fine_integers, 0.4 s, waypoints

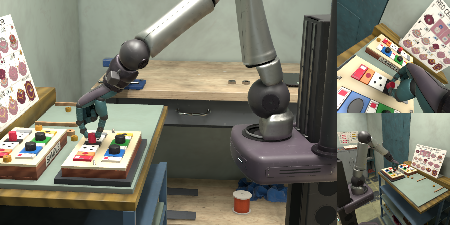R 544 47 89, -1 1 -100, 96 -29 -1, 5, tips 14 34 124, 16 63 125, 7 45 63, -10 43 56, -22 42 51. Base. Camera 509 1388 547, -12 -95 -29, -99 12 0
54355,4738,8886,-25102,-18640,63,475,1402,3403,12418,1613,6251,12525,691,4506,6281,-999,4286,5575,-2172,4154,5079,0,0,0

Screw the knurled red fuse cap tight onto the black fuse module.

54494,4821,8925,-29628,-10255,-12,0,1770,4587,12023,1761,5041,12121,689,4511,6278,-1012,4314,5555,-2132,4153,5078,-13,-6,2
